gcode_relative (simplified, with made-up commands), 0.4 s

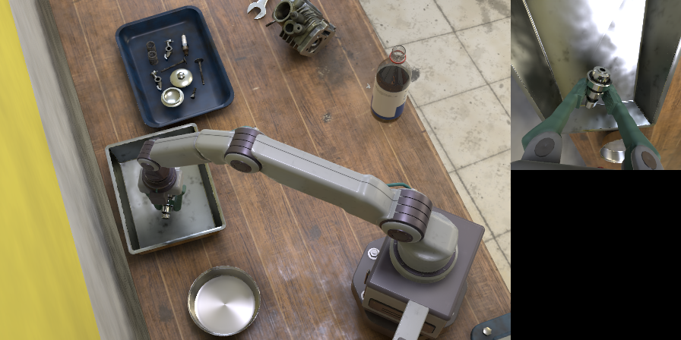R 535 55 61, -1 -1 -100, -94 -35 1, 23. Camera 1 622 1679, 22 -39 -89, -90 -43 -3

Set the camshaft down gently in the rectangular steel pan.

G91 G1 X-0.3 Y0.1 Z-29.0 A0.0 B0.0 C0.0 S0.0
